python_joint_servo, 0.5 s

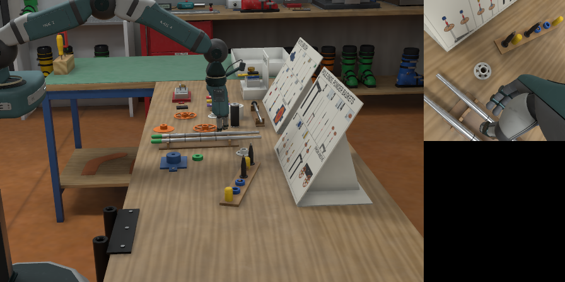R joints -3 62 59 58 92, 714 66 86, -1 60 -80, 2 -80 -60, 22, tips 15 28 124, 24 66 126, 6 66 125. Torso joints 618. Base. Camera 644 -1673 631, 2 94 -33, 100 -3 -2
arm.servo_j([-0.050, 1.090, 1.032, 1.018, 1.597])
arm.gripper.move(0.022)
arm.move_thumb(0.015, 0.028, 0.124)
arm.move_index(0.024, 0.066, 0.126)
arm.move_middle(0.006, 0.066, 0.125)
torso.move(0.618)
base.move(0.000, 0.000, 0.000)

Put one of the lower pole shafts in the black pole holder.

arm.servo_j([-0.061, 1.187, 0.995, 0.961, 1.599])
arm.gripper.move(0.023)
arm.move_thumb(0.015, 0.028, 0.125)
